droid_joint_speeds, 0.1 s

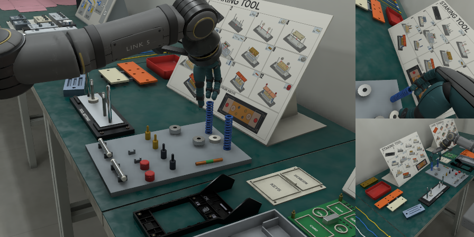R joints 61 94 105 62 -78 72 -39, 598 -175 105, 0 1 -100, 80 60 0, 36, tips 13 15 105, 18 64 105, 4 63 105. Torso joints 531. Base. Camera 176 -867 434, 41 81 -42, 89 -45 1

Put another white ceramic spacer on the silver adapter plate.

[-0.14, -0.02, -0.01, -0.32, 0.07, 0.04, -0.23, 0.56, 0.000, 0.000, 0.000, 0.000, 0.000, 0.000, 0.000, 0.000, 0.000, 0.002, 0.000, 0.000, 0.00]
